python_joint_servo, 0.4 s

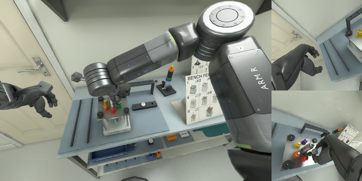R joints 119 10 -110 109 -99 90 -54, 429 -13 1035, 0 0 -100, 86 -50 0, 11, tips 15 28 124, 15 64 125, 7 45 62, -10 42 56, -22 42 51. L joints 132 64 -122 131 70 -70 74, 415 254 1056, 0 0 -100, -100 -8 0, 40, tips 15 -19 124, 24 -74 126, 6 -74 125, -10 -40 66, -21 -39 59. Torso joints 308. Base. Head -13 41. Camera 89 -16 1404, 71 -16 -68, -22 -98 1
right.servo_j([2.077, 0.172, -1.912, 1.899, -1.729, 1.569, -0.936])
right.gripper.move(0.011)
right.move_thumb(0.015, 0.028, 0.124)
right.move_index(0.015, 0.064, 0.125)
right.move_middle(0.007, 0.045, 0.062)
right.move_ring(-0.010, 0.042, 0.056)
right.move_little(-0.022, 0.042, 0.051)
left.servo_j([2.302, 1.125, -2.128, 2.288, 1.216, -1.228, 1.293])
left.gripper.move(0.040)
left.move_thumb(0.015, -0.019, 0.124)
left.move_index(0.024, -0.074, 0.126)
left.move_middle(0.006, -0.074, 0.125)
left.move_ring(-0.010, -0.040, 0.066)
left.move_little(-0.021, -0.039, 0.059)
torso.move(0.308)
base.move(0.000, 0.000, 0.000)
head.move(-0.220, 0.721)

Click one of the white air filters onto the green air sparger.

right.servo_j([2.075, 0.172, -1.913, 1.904, -1.732, 1.569, -0.931])
right.gripper.move(0.000)
right.move_thumb(0.016, 0.042, 0.120)
right.move_index(0.017, 0.052, 0.121)
right.move_middle(0.007, 0.044, 0.063)
right.move_little(-0.021, 0.042, 0.051)
head.move(-0.217, 0.721)
